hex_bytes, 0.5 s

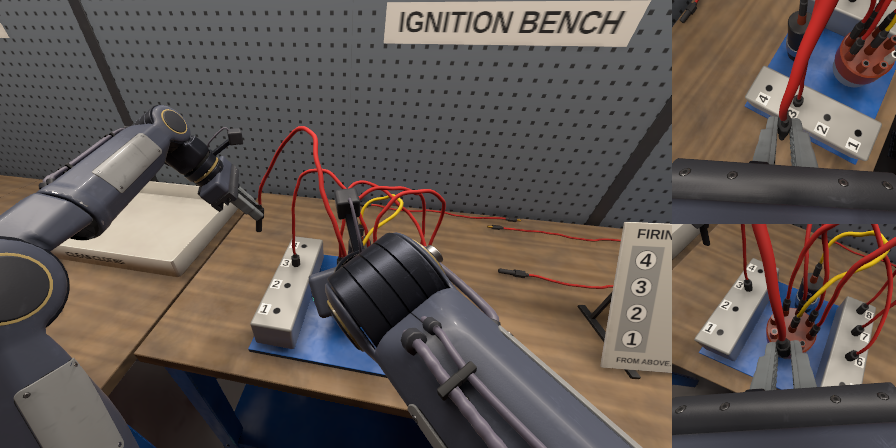R 21 317 289, -7 70 71, 95 -17 26, 14. L -175 340 501, 53 83 17, 23 6 -97, 13. Base. Camera 1433, 0 60 80, 100 0 0

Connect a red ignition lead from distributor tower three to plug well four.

945780B6D7B57E2AD7FF292263FB6A6D7A18845FFF800800800
